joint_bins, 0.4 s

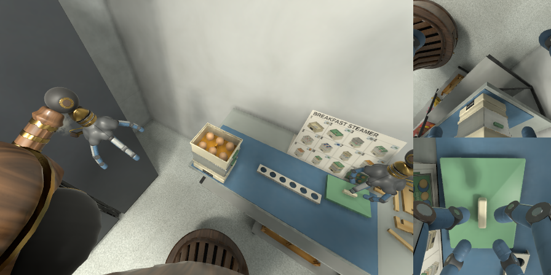R joints 82 91 -120 94 89 -60 -109, 536 -651 932, 0 0 -100, -50 87 0, 54, tips 0 -37 179, 37 0 179, 0 36 179, -37 0 179. L joints -74 -61 97 129 83 -103 -94, 419 476 1095, 9 -26 -96, 44 88 -20, 195, tips 0 110 179, 110 0 179, 0 -110 179, -110 0 179. Torso joints 454. Base. Camera 107 16 1691, 59 14 -79, 22 -98 0

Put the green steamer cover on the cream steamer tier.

126 120 125 122 122 131 128 71 128 128 128 128 128 128 128 128 128 128 128 128 128 128 128 128 128 128 128 255 128 128 128 128 128 128 128 128 128 128 128 128 128 128 128 128
